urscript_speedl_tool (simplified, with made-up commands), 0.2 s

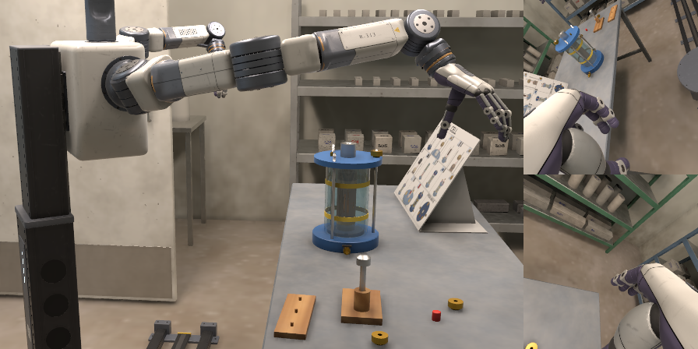R 406 211 1250, 3 100 -8, 86 -7 -50, 96, tips 15 -12 123, 21 106 124, 4 106 125, -13 107 122, -28 104 102. L -148 244 2276, 0 100 0, -37 0 93, 39, tips 15 -20 125, 23 -73 125, 7 -74 125, -10 -40 66, -21 -39 59. Base. Camera 577, 0 23 97, 100 0 0

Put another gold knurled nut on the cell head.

right: speedl(in_tool([0.007, -0.023, 0.010, 0.19, 0.17, 0.22]), a=5)
right: rq_move(0)
right: set_thumb([0.000, 0.000, 0.000])
right: set_index([0.000, 0.000, 0.000])
right: set_middle([0.000, 0.000, 0.000])
right: set_ring([0.000, 0.000, 0.000])
right: set_little([0.000, 0.000, 0.000])
left: speedl(in_tool([0.000, 0.000, 0.000, 0.00, 0.00, 0.00]), a=5)
left: rq_move(152)
left: set_thumb([0.000, 0.000, 0.000])
left: set_index([0.000, 0.000, 0.000])
left: set_middle([0.000, 0.000, 0.000])
left: set_ring([0.000, 0.000, 0.000])
left: set_little([0.000, 0.000, 0.000])
set_base([0.000, 0.000, 0.00])
